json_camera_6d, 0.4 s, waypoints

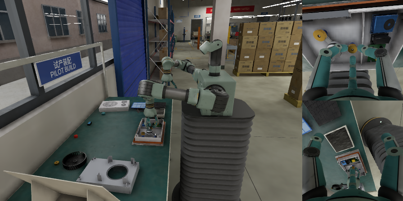R 132 -77 1563, 3 93 36, 53 29 -80, 142, tips 0 -82 147, 71 41 146, -71 41 146. L -3 186 1372, 4 93 36, -32 -33 89, 29, tips 0 23 147, 19 -11 147, -20 -11 147. Base. Camera 1545, -3 -93 -36
{"right": {"position": [0.132, -0.077, 1.563], "rotation": [0.848, -0.212, 0.485, 0.529, 0.292, -0.797], "gripper": 0.142, "thumb": [0.000, -0.082, 0.147], "index": [0.071, 0.041, 0.146], "middle": [-0.071, 0.041, 0.146]}, "left": {"position": [-0.003, 0.186, 1.372], "rotation": [-0.947, 0.148, -0.284, -0.318, -0.334, 0.887], "gripper": 0.029, "thumb": [0.000, 0.023, 0.147], "index": [0.019, -0.011, 0.147], "middle": [-0.020, -0.011, 0.147]}, "base": [0.000, 0.000, 0.000]}

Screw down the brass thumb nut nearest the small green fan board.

{"right": {"position": [0.132, -0.077, 1.563], "rotation": [0.848, -0.212, 0.485, 0.529, 0.292, -0.797], "gripper": 0.142, "thumb": [0.000, -0.082, 0.146], "index": [0.071, 0.041, 0.146], "middle": [-0.071, 0.041, 0.146]}, "left": {"position": [-0.004, 0.197, 1.375], "rotation": [-0.943, 0.152, -0.295, -0.330, -0.332, 0.884], "gripper": 0.030, "thumb": [0.000, 0.023, 0.147], "index": [0.019, -0.011, 0.147], "middle": [-0.021, -0.012, 0.146]}, "base": [0.000, 0.000, 0.000]}
